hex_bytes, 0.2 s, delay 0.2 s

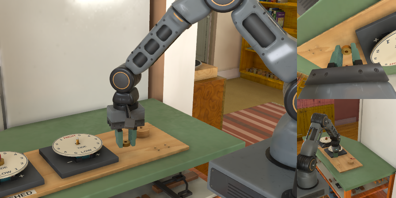R -56 465 983, 0 100 0, -94 0 -34, 26. Base. Camera 523, 1 33 95, 100 -2 0

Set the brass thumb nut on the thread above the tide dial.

78693170A7F37FF621C46800800800
